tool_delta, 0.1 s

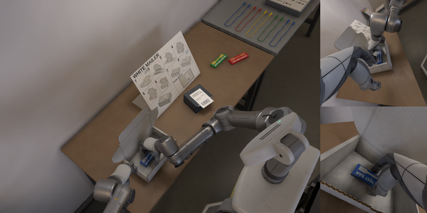R -139 1356 633, 0 100 1, -79 0 61, 56, tips 13 15 134, 26 87 135, 7 87 135, -11 44 71. L -211 1214 447, 3 100 6, -29 6 -95, 62, tips 12 -12 134, 26 -90 136, 7 -90 136, -11 -43 71. Base. Camera 1376, -6 82 56, 100 7 0

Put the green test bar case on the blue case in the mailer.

R500500492500500500501t500500500i500500500m500501500r500500499 L500500500500500500499t500500500i500500500r500500500
